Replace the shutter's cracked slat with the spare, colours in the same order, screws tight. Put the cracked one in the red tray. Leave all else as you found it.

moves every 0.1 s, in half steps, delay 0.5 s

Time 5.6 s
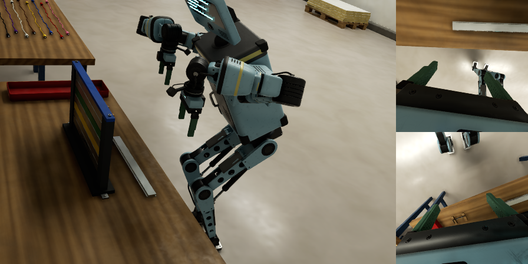C529 R494680677500600499531499405110e462645745 L521673562500600500469500595110e598619558

hold
R500496500 L500496500
R500486500e501500496 L500486500e502490501
R500474500e502494494 L500474500e502478501
R500464500e504484495 L500464500e502468501
R500454500499500502500e505474495 L502454501499500502500e503460503
R500452500e505468495 L502450501e503456503
R502452501e506464500 L500452500e501452504
R500458500e506464502 L500458500e499454504
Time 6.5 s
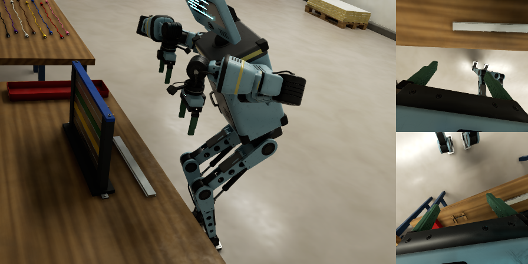C529 R494678677499600499531499405110e462644744 L521671562500600500469500595110e598618558

R500460500e508464502 L500460500e501456502
R500458500e508460502 L500456500e501452502
R502456501499500502500e509458505 L500454500e503448505
R502458501e511458505 L500456500499500502500e503450505
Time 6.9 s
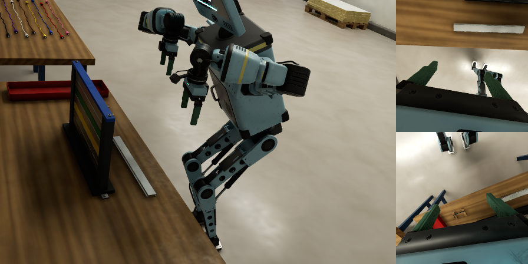C529 R494668677498600499531499405110e463639743 L522660562499600500469500595110e599610559

R500458500e511456505 L500458500e503450505
R500458500e513456506 L500458500e502448507
R499460502e512460508 L500460500e500450506
R499462502e514460508 L502462501e502450507
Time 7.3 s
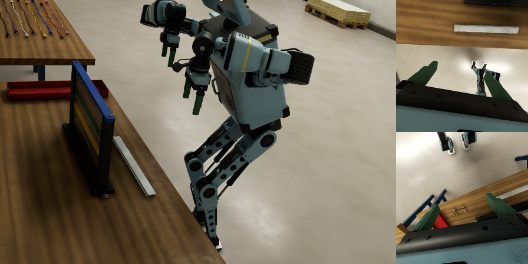C529 R494659677499600499531499405110e465630744 L522652562499600500469500595110e599599560

R500462500e516458509 L501464502e502448507
R500464500e520456510 L499462502e500448508
R500466500e522460510 L498464499e497448510
R500470500e524464511 L498472499501500498500e495448511
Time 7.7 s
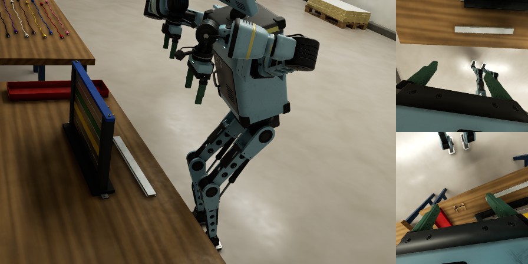C529 R494648677498600498531499405110e468620745 L522641562498600500469500595110e600588561

R498482499501500498500e526470511 L498484499e493454510
R498498499501500496500e517490507 L496500499501500498500
R498506499 L496506499501500498500
R498508499501500498500
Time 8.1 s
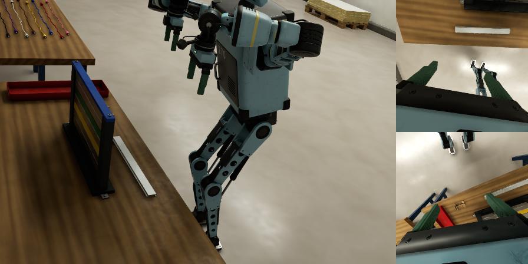C529 R494640677498600499531500405110e471611746 L522632562499600500469500595110e600576563

hold
hold
hold
L502498501
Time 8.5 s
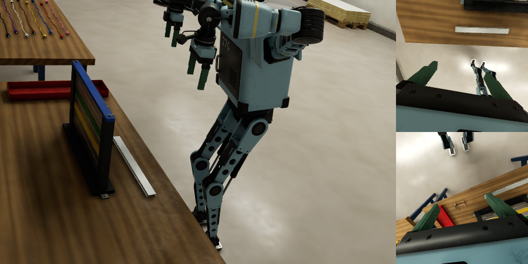C529 R494637677499600499531499405110e476605749 L522630562500600500469500595110e598566565

L503498497
L504496493
L507494490499498502500
L512494487499496504500
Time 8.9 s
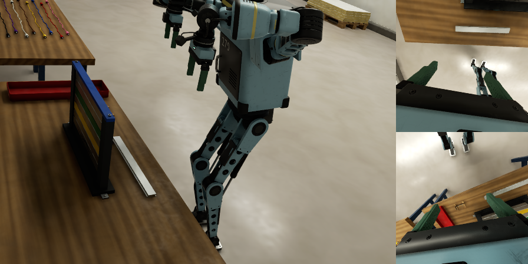C529 R494638677500600499531499405110e476606749 L521630562501600500469500595110e598567565

L515494483501496504500
L518492480501496504500
L521494477501494504500
L521494477501494504500
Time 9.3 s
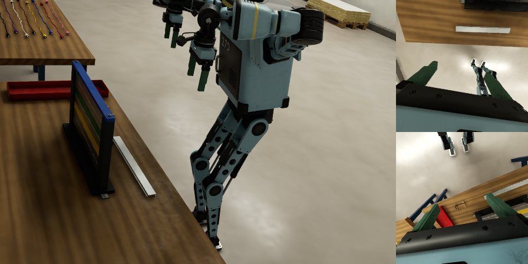C529 R494637677500600499531499405110e476606749 L522630561501600500469500595110e598567564

L523496475501494504500
L523496475502494507500
L525500476502494507500
L525504476502494507500
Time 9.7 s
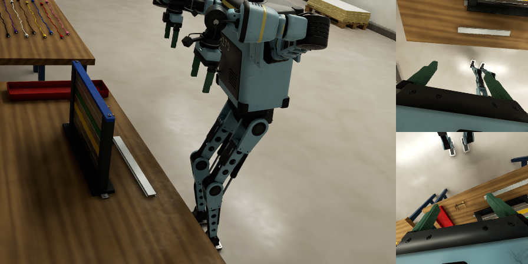C529 R494637677500600499531499405110e476606749 L526628557497600501465498594110e603570563

L523506477502494507500
R500498500 L519508483505496505500e524552488
L514512485507498506500
L510516488506498508500
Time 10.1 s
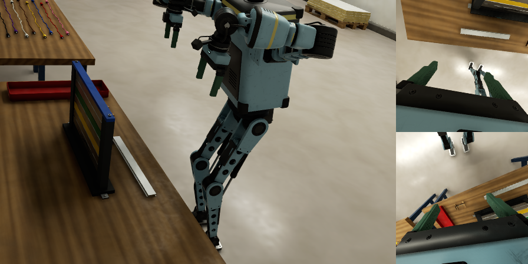C529 R494637677500600499531499405110e476606749 L531628552492600502461495592110e610576561

L504516493504500507500e509558490
L498518499504502507500e499564489
L489518503504504507500e491564489
L481516507504506507500e482560491
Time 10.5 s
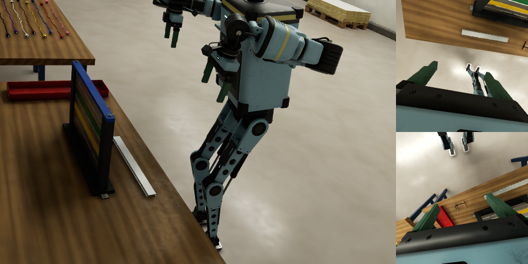C529 R494637677500600499531499405110e476606748 L535630548487599505458490590110e617586559

Re498504501 L473518513505508505500e471562492
L466510519504510507500
L455502527502512509500
L449504534500514506500e441550496
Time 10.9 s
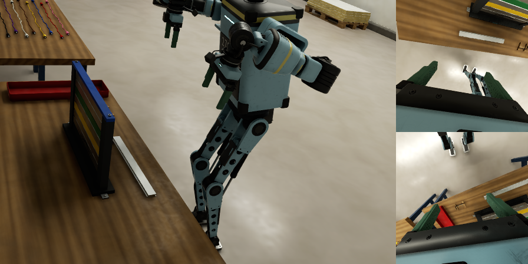C529 R494637677499600499531499405110e476606748 L535633547481598509460484590110e619600556

L444498538500516506500e438536497
L440494545500518506500e432528500
L436496553501522504500e427522502
L434490558501524504500e426508506
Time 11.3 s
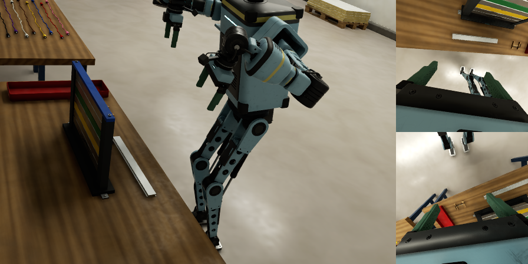C529 R494637677499600499531499405110e476606748 L529636550476596513467479592110e613613554

L434492567501524502500e425500508
L436494572502524501500e429488509
L442500575501526496500e430484512
L449496573499524496500e436478513
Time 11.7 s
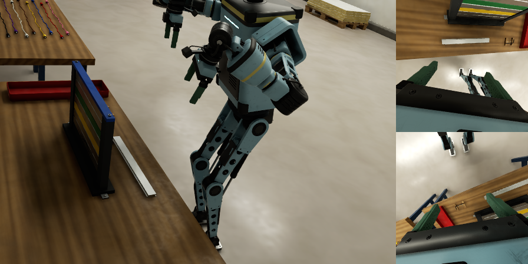C529 R494637677500600499531499405110e476606748 L516636559474595517480478596110e599622554

L454498568499522496500e442474515
L461498564497520495500e448470515
L467496559495520495500e450466515
L470496554495518495500e454464516
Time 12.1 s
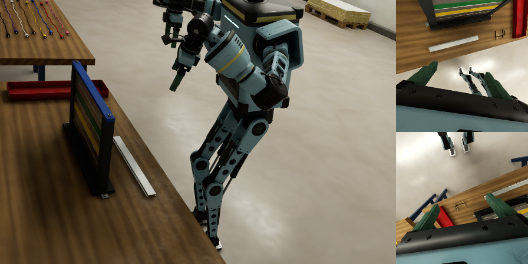C529 R494637677500600499531499405110e476606748 L503635572477595522497477597110e582622555

L471494550493516494500e459460520
L477494544491514495500e463458521
L481494538491512495500e468460518
L483496531491510495500e470462519
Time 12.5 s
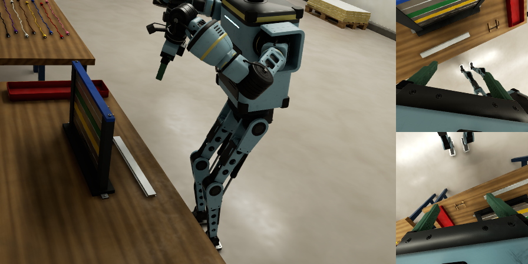C529 R494637677499600499531499405110e476606748 L493634588484596523513478597110e568616558

L484494527489508495500e476460518
L488490522488508497500e480458519
L491496518490506497500e481466517
L492492514490504497500e485468517
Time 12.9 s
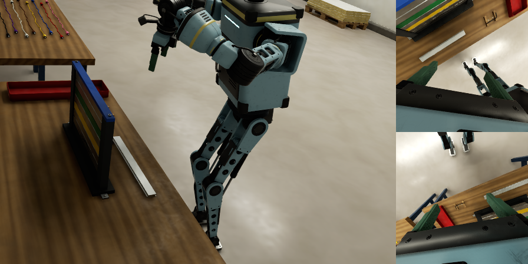C529 R494637677499600499531499405110e476605748 L487633599492598519524483596110e559607563

L493494510490504497500e487470515
L492492506492504498500e490470514
L495496505492502498500e490476512
L495494503494502498500e495480511
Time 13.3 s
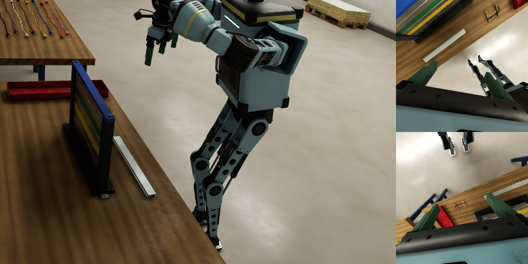C529 R494637677500600499531499405110e476606748 L483631605497599511531491595110e553599567

L497494503496502499500e495484509
L498496501496500501500e498486506
L500502500496500499500
L500496500
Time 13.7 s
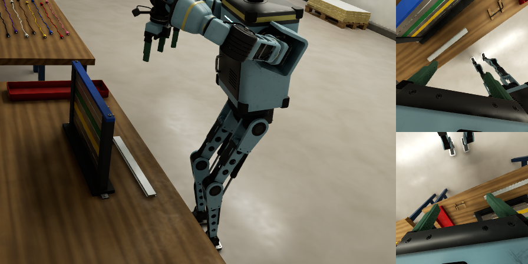C529 R494637677500600499531499405110e476606748 L481630607499600504533496594110e550592570

hold
hold
hold
B504502502
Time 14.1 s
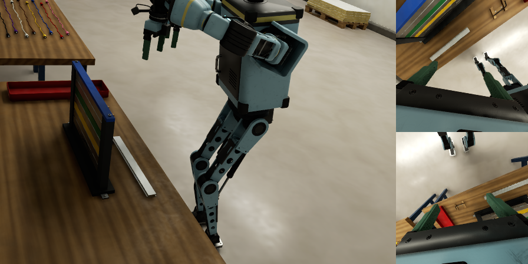C529 R494637677500600499531499405110e476606748 L481629607500600500534500594110e549588572

B513508506
L497502497 B524514511
B534520515
B542525519
B548529522
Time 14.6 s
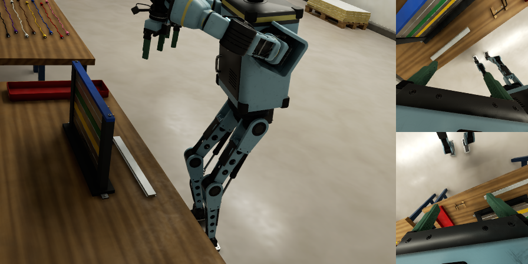C529 R494637677500600499531499405110e476606748 L481629607500600500534500594110e548588573

B551531523
B553532524
B553532524
B551531523
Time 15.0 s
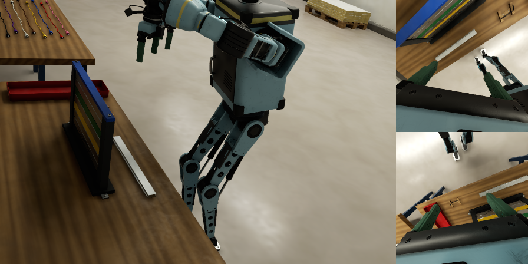C529 R486637664499600499535499406110e467606737 L475629594500600500531500595110e545588563

B546528521
B539524518
B530518514
B521512510
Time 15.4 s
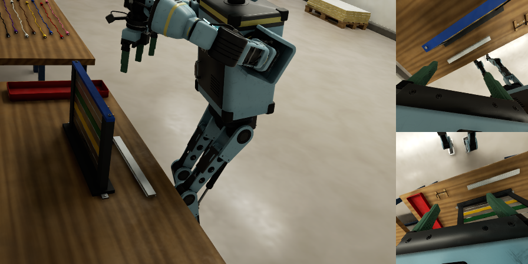C529 R471637636500600499542499409110e448606709 L466629565500600500524500597110e538588541

B510506505
hold
hold
hold
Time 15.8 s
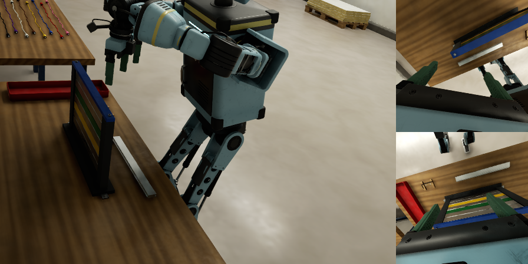C529 R460637611500600499547499412110e432606681 L459630540500600500518500598110e532588520

hold
hold
hold
hold
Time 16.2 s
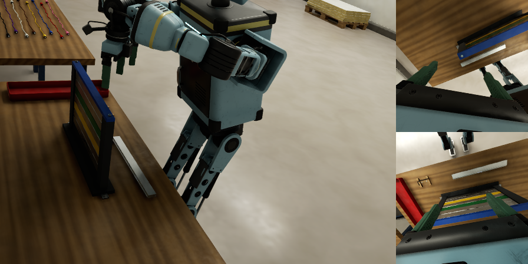C529 R458637606500600499548499412110e428606673 L458629536500600500516500599110e531588514

R499500502500502500460 L501500502500502500460
R495502503500514500460e498486508 L500504500500512500460
R491502504500528500460e497468518 L499506498500524500460
R483502508500548500461e500442531 L501510498500542500462
